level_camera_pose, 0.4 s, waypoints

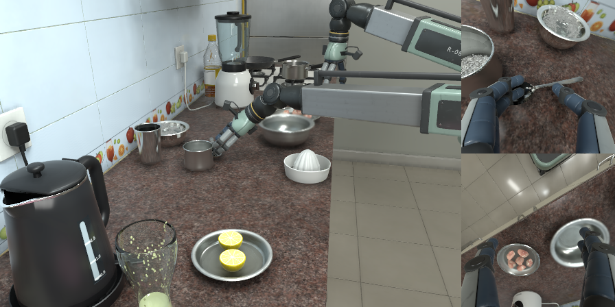R 321 307 1225, -3 100 3, -66 0 -75, 126, tips 0 -75 146, 12 74 147, -12 74 147. L -49 438 1097, -70 66 27, 21 -18 96, 45, tips 0 32 146, 12 -31 147, -12 -31 147. Camera 1382, -1 40 92, 100 2 0
R580577556497600503434500425126t500500500i500500500m500500500 L488609524430566527521482596045t500500500i500500500m500500500

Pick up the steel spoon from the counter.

L488610524430566527521482596045
